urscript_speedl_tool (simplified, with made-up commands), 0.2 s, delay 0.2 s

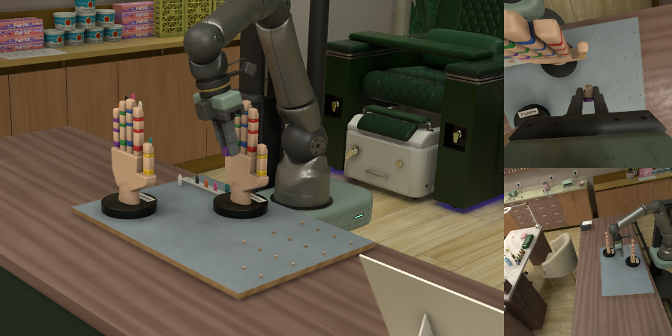R -31 484 1643, 25 97 2, 58 -13 -81, 18. Base. Camera 670, 1 30 95, 100 -3 0

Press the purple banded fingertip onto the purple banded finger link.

speedl(in_tool([0.002, -0.033, -0.079, -0.57, 0.11, 0.47]), a=5)
rq_move(254)
set_base([0.000, 0.000, 0.00])
